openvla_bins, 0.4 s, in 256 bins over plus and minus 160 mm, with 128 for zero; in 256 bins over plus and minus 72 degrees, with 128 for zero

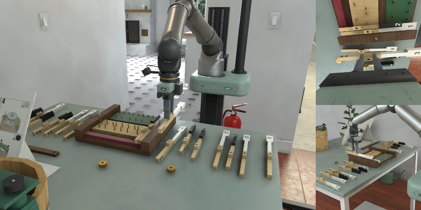R 39 30 910, 1 94 35, 36 -33 87, 25. Base. Camera 464, 0 -94 -34

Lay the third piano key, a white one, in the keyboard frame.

70 124 153 128 128 128 30 128 128 128
